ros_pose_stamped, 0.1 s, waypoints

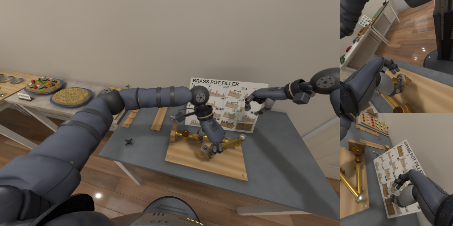R 540 -301 242, 0 0 -100, 70 71 0, 22, tips 15 29 124, 23 66 126, 7 65 125, -10 40 66, -22 39 60. L 373 -103 163, 0 0 -100, 69 73 0, 40, tips 15 -19 125, 24 -74 125, 6 -74 125, -10 -40 66, -22 -40 59. Base. Camera 129 13 610, 67 11 -73, 16 -99 0
right_pose: {position: {x: 0.5401, y: -0.3005, z: 0.2424}, orientation: {x: -0.381, y: -0.925, z: 0.000, w: 0.000}}
right_gripper: {position: 0.0219}
right_thumb: {thumb_x: 0.0150, thumb_y: 0.0285, thumb_z: 0.1242}
right_index: {index_x: 0.0234, index_y: 0.0655, index_z: 0.1256}
right_middle: {middle_x: 0.0066, middle_y: 0.0653, middle_z: 0.1252}
right_ring: {ring_x: -0.0097, ring_y: 0.0400, ring_z: 0.0658}
right_little: {little_x: -0.0217, little_y: 0.0391, little_z: 0.0596}
left_pose: {position: {x: 0.3733, y: -0.1033, z: 0.1627}, orientation: {x: 0.370, y: 0.929, z: -0.001, w: 0.000}}
left_gripper: {position: 0.0400}
left_thumb: {thumb_x: 0.0149, thumb_y: -0.0191, thumb_z: 0.1247}
left_index: {index_x: 0.0235, index_y: -0.0740, index_z: 0.1254}
left_middle: {middle_x: 0.0061, middle_y: -0.0742, middle_z: 0.1248}
left_ring: {ring_x: -0.0097, ring_y: -0.0399, ring_z: 0.0663}
left_little: {little_x: -0.0216, little_y: -0.0395, little_z: 0.0594}
base: {forward: 0.0000, left: 0.0000, turn_left: 0.000}

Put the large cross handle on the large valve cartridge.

right_pose: {position: {x: 0.5400, y: -0.3005, z: 0.2425}, orientation: {x: -0.384, y: -0.923, z: 0.000, w: 0.000}}
right_thumb: {thumb_x: 0.0149, thumb_y: 0.0281, thumb_z: 0.1242}
right_index: {index_x: 0.0234, index_y: 0.0658, index_z: 0.1256}
right_middle: {middle_x: 0.0068, middle_y: 0.0657, middle_z: 0.1255}
right_ring: {ring_x: -0.0097, ring_y: 0.0399, ring_z: 0.0658}
right_little: {little_x: -0.0215, little_y: 0.0392, little_z: 0.0596}
left_pose: {position: {x: 0.3733, y: -0.1027, z: 0.1679}, orientation: {x: 0.364, y: 0.931, z: 0.000, w: 0.000}}
left_gripper: {position: 0.0406}
left_thumb: {thumb_x: 0.0142, thumb_y: -0.0192, thumb_z: 0.1237}
left_index: {index_x: 0.0235, index_y: -0.0739, index_z: 0.1254}
left_middle: {middle_x: 0.0061, middle_y: -0.0741, middle_z: 0.1248}
left_ring: {ring_x: -0.0098, ring_y: -0.0399, ring_z: 0.0656}
left_little: {little_x: -0.0217, little_y: -0.0397, little_z: 0.0589}
base: {forward: 0.0000, left: 0.0000, turn_left: 0.001}
